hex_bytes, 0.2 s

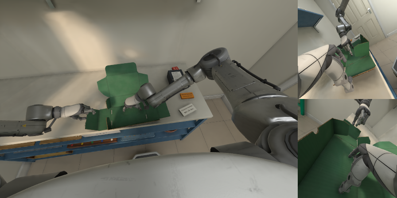R -118 664 348, -1 100 1, -100 -1 -2, 72, tips 9 -11 132, 16 108 135, 6 47 80, -11 44 71. L -366 609 279, 37 92 15, -85 40 -34, 35, tips 14 -13 122, 17 -81 123, 6 -47 80, -11 -44 72. Base. Head -8 56. Camera 1479, 0 83 56, 100 0 0

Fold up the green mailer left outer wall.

7FE7FC80180080080071F80080080080080080080080080080080080082D6C27B384E80D80ED208067D87F1800800800800800800800800800800800800800800
